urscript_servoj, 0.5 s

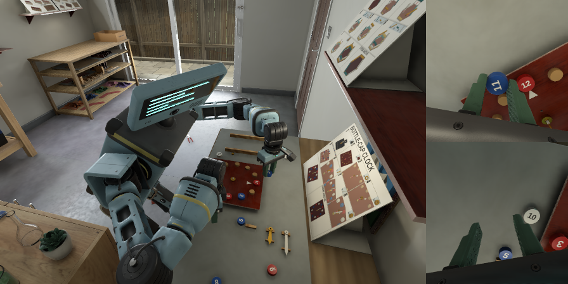R joints 129 53 -79 132 -76 100 58, 376 -210 937, -1 -1 -100, -38 92 -1, 46. L joints 128 14 -83 78 94 -100 19, 560 42 941, 0 1 -100, -72 -69 0, 29. Torso joints 327. Base. Camera 508 -685 1606, -21 78 -59, 97 24 -3
servoj([2.2485, 0.9320, -1.3843, 2.3087, -1.3291, 1.7372, 1.0126]) # right
rq_move(148) # right
servoj([2.2362, 0.2424, -1.4441, 1.3679, 1.6331, -1.7416, 0.3306]) # left
rq_move(187) # left
set_torso([0.327])
set_base([0.000, 0.000, 0.0000])

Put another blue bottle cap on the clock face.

servoj([2.2025, 1.2592, -1.3851, 2.1393, -1.4177, 1.7789, 0.5081]) # right
servoj([2.2003, 0.3373, -1.4014, 1.5838, 1.6379, -1.7644, -0.4850]) # left
rq_move(197) # left
set_base([0.000, 0.000, -0.0001])
